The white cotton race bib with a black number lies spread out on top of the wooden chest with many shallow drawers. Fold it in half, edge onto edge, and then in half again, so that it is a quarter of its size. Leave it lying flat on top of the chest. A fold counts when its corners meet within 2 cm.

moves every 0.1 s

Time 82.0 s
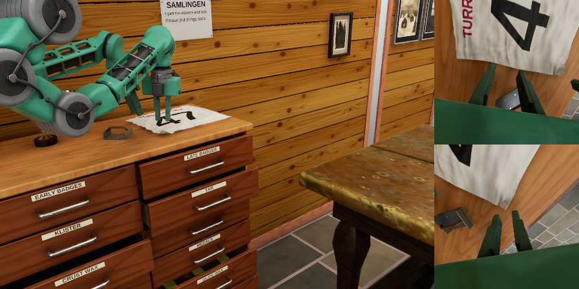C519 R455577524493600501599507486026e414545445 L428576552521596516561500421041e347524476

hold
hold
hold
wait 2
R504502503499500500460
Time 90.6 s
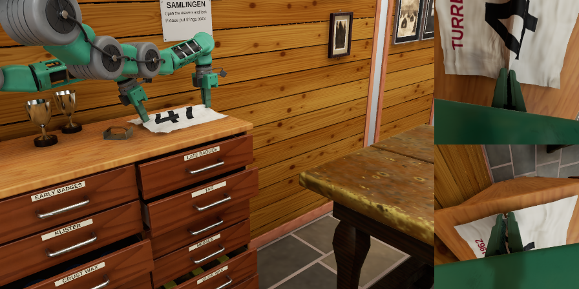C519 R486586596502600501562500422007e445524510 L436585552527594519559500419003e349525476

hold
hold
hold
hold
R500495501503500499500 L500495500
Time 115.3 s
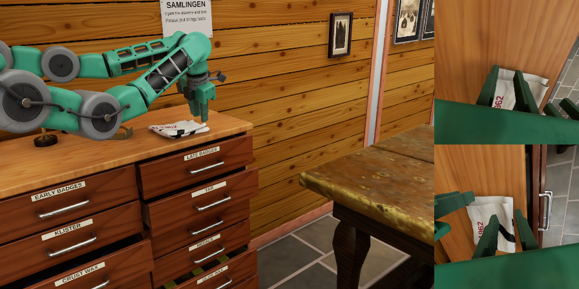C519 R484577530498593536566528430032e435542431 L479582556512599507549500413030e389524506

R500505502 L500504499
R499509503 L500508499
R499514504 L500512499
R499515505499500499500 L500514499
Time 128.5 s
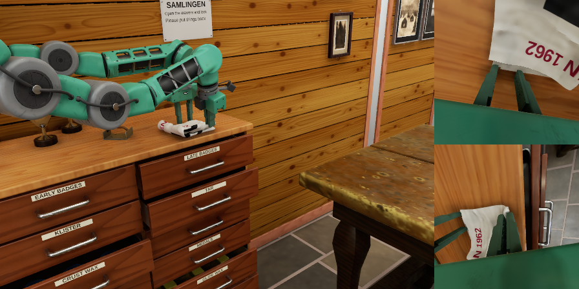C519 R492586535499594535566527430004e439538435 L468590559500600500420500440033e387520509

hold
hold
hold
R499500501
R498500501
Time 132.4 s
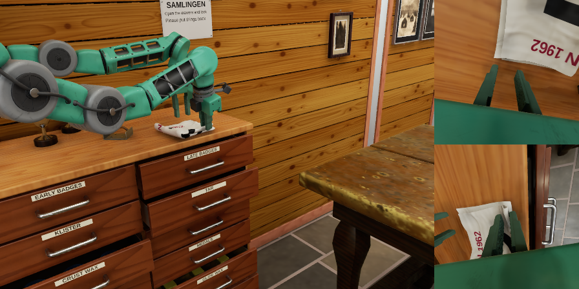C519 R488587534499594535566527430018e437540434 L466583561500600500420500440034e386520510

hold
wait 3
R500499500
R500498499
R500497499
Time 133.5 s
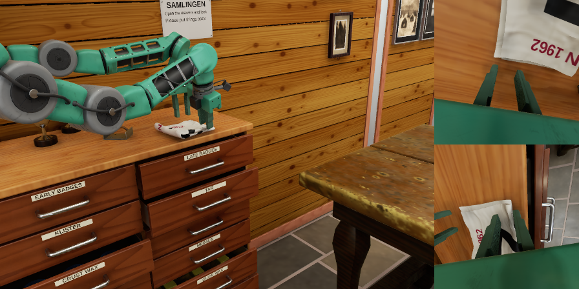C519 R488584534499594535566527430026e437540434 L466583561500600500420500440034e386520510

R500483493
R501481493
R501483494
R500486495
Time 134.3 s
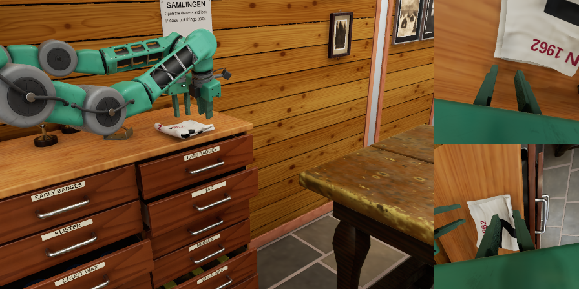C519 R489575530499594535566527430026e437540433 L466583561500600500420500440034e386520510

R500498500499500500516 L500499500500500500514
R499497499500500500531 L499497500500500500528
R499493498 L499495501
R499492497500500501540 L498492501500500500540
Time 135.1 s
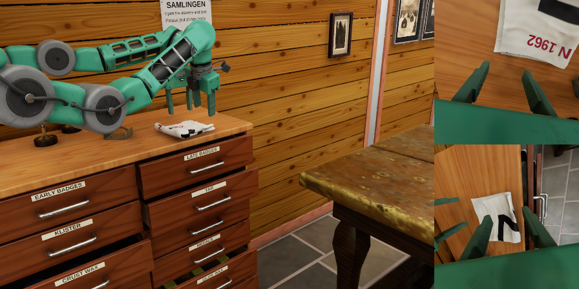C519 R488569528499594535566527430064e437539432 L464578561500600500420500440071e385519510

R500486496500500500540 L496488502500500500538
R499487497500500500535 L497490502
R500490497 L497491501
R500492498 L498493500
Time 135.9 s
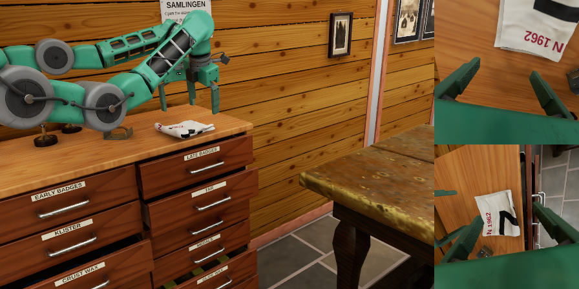C519 R488563527499594535566527430104e437538432 L463573562500600500420500440104e384518510

R501500500
hold
hold
R500503501500500500460 L501502500500500500460
R500507502500500500460 L502504500500500500460
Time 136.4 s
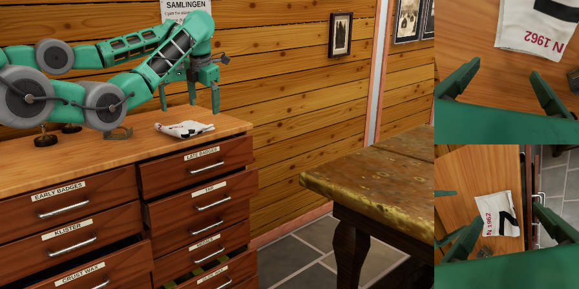C519 R488564527499594535566527430104e438538433 L463573562500600500420500440104e384518510

R501513503500500500460 L504508499500500501460
R502517503 L505511498
R502520504500500500460 L506512498
R502521504500500500460 L506513498500500499460
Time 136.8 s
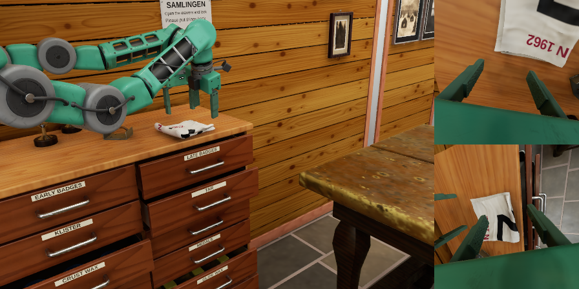C519 R489569528499594535566527430080e437539432 L464577561499600500420499440088e385518510

R501521505500500500460 L506514499500500499460
R502521505500500500460 L506515499500500500460
R502520505500500500466 L505514498
R502518504 L505512498
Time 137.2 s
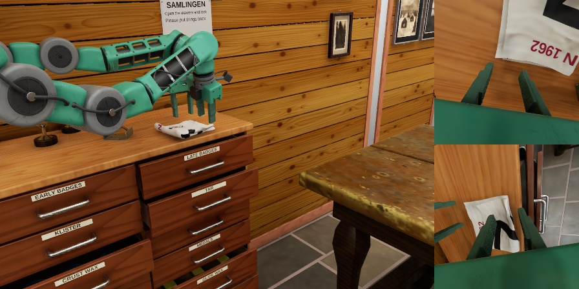C519 R489577530499594535566527430044e437540433 L467582561499600500420499440052e387518510

R501516504 L503512498
R500515504 L502512499
R500512504 L501510500
R500510504 L501509500
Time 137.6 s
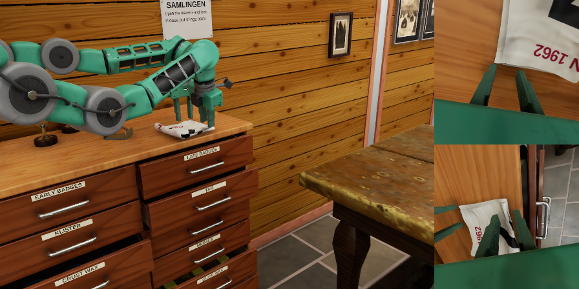C519 R490583531499594535566527430028e437540433 L468587560499600500420500440039e388518510

R500509503 L501507499
R500508503 L501508499
R500507502 L501506499
R500505502 L501505500
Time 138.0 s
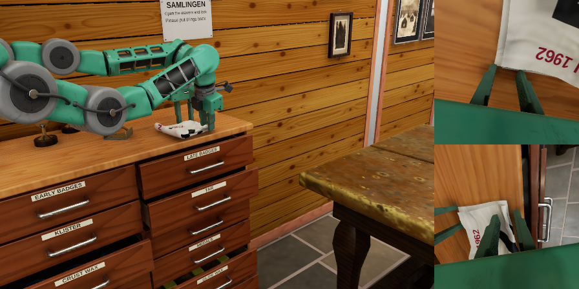C519 R490586532499594535566527430028e437540433 L468589560500600500420500440039e388519510

hold
hold
R500500500
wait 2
R500501500501500500472
hold
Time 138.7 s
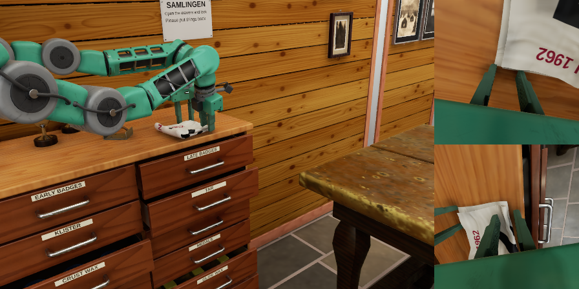C519 R490587533499594535566527430028e437541433 L468589560500600500420500440039e388519510

R500502500
R500502500
R500503501
hold
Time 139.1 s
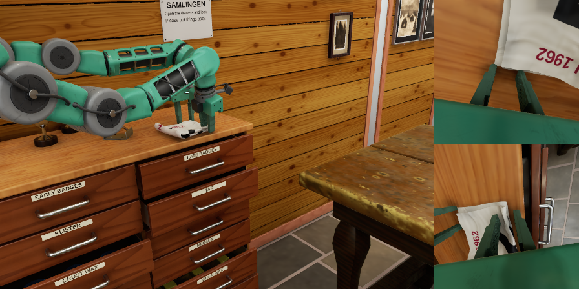C519 R490588533499593536566527430028e437541433 L468589560500600500420500440039e388519510

hold
hold
R500499500
hold
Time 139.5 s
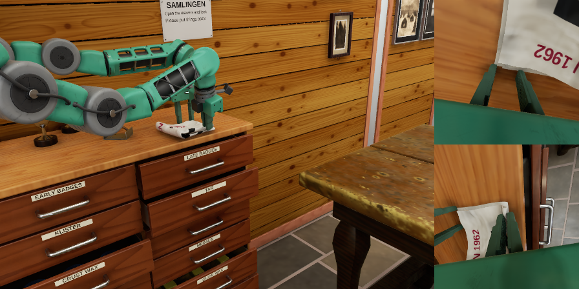C519 R490588533499593536566527430006e437541433 L468589560500600500420500440039e388519510

R501498501
R502498502
R503499503
hold
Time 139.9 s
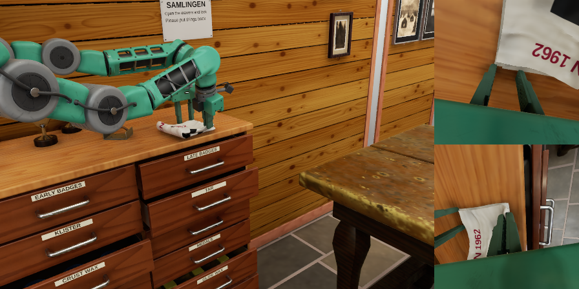C519 R490587534499593536566527430003e438540434 L468589560500600500420500440039e388519510

R501500501
R501500501
hold
hold
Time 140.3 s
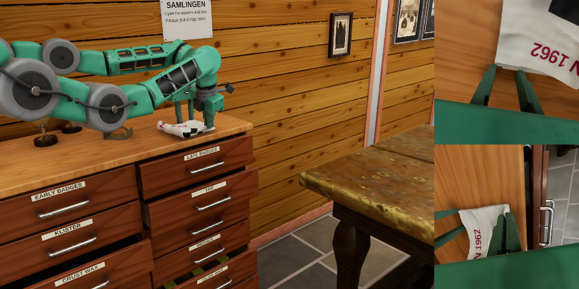C519 R491587534499593536566527430003e438539434 L468589560500600500420500440039e388519510

hold
R499501500 L499502499
R499501501 L498503499
R498502501
R499501501500500500523
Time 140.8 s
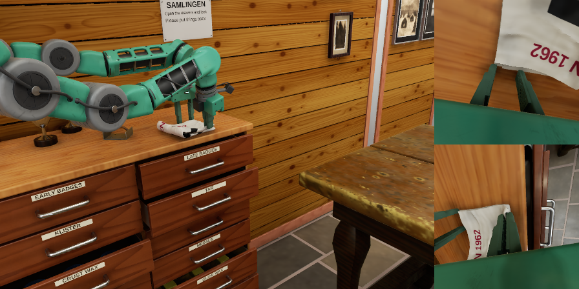C519 R490587535499593536566527430003e438539435 L468589560500600500420500440039e388519510

R499501501
hold
hold
hold
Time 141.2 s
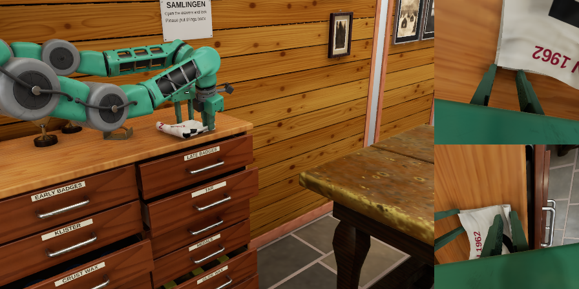C519 R490587535499593536566527430016e438539435 L468589560500600500420500440039e388519510

hold
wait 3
R499500499
R499499499
R500498499 L498502499
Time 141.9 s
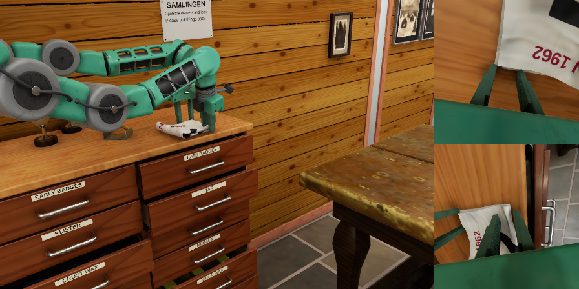C519 R490587535499593536566527430026e438539435 L468589560500600500420500440039e388519510

R500496499 L498501499
R500494498 L498498500
R500492497 L498495501
R500489495 L498491502
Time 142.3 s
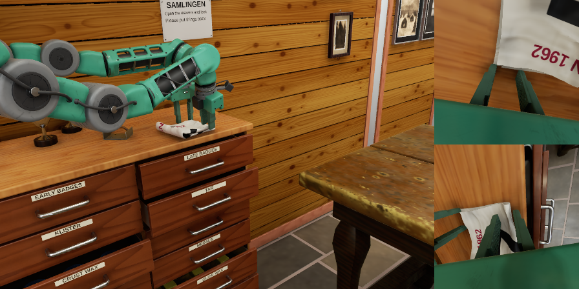C519 R490585534499593536566527430026e438539434 L467588560499600500420500440039e387519510

R500484494500500500514 L499488502500500499516
R499480493 L498486501
R498478492499500501534 L496485501500500500533
R498475491 L495483502
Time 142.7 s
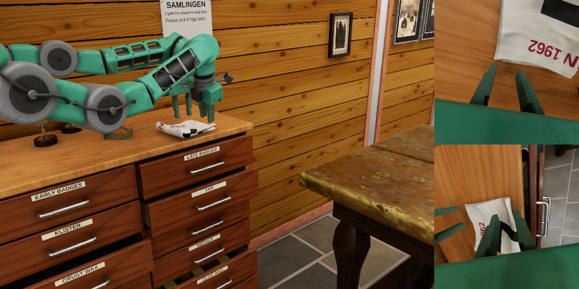C519 R490577531498594535566528430031e438539433 L466583560500600500420500440039e386520510

R498476491500500500540 L495483502500500500540
R498477492500500500540 L495483502500500500540
R497480493500500500540e501499500 L493485501500500500540e496495500
R498481494500500500540e501498501 L494487501499500500540e497496500
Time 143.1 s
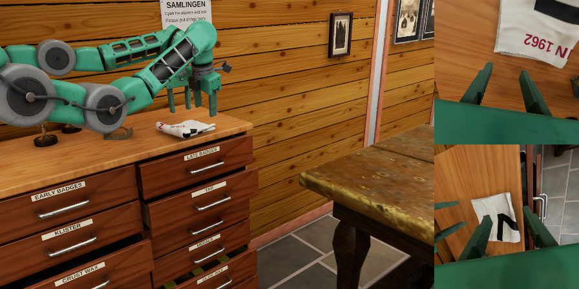C519 R489569528499593536566528430066e438539433 L464577561500600500420500440059e385519510

R498484495500500500540e500499500 L495488502500500500540e497497500
R497488495499500500533e501498500 L495492501500500501540
R498491496 L496493500500500500532
R499493498 L498496500
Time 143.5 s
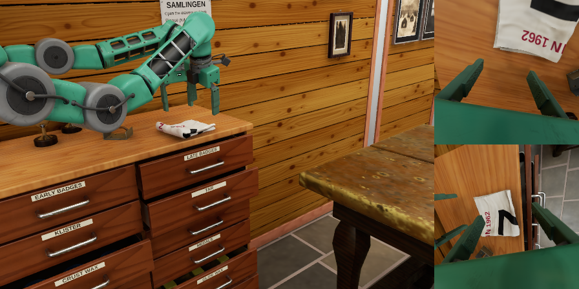C519 R488564527499594535566527430102e438539433 L463574561500600500420500440095e384518510

R499496499 L498498501
hold
hold
hold
R500498498 L499497498
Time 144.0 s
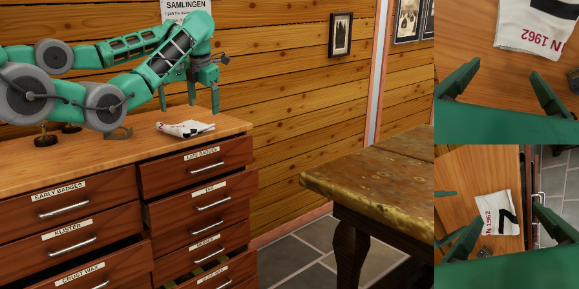C519 R488564526499594535566527430104e438538433 L462573562500600500420500440104e383518510

R499496496 L497493497
R497492493 L493487495
R496490490 L490483493
R495487488 L488478492
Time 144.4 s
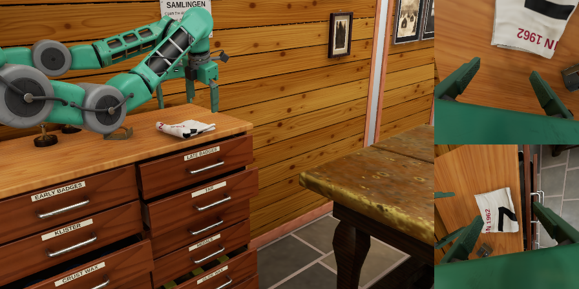C519 R487561524499594535566527430104e437539432 L460569560501600500420500440104e382519509

R495487486 L487476491
R495486487 L488477491
R496489489 L489480492
R497492492 L492485494
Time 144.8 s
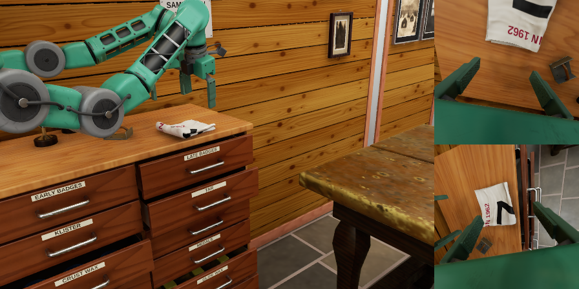C519 R486556519499594535566527430104e437540429 L456561557501600500420500440104e378519506

R498495495 L495490497
R499497497 L497496498
hold
hold
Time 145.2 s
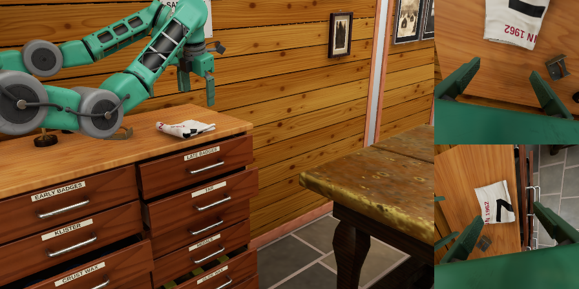C519 R485555518499594535566527430104e436540429 L454558556500600500420500440104e377519506

hold
hold
hold
hold
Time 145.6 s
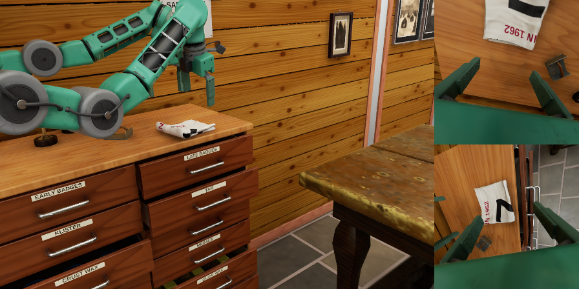C519 R485555518499594535566527430104e436540429 L454558556500600500420500440104e377519506

hold
hold
hold
hold
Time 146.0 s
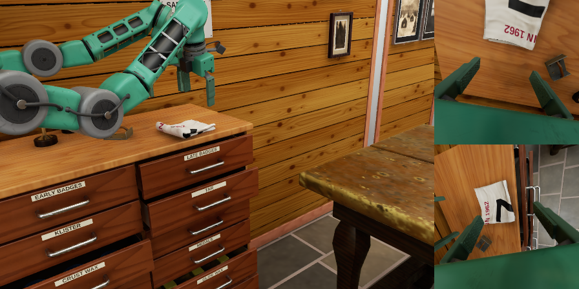C519 R485555518499594535566527430104e436540429 L454558556500600500420500440104e377519506

done
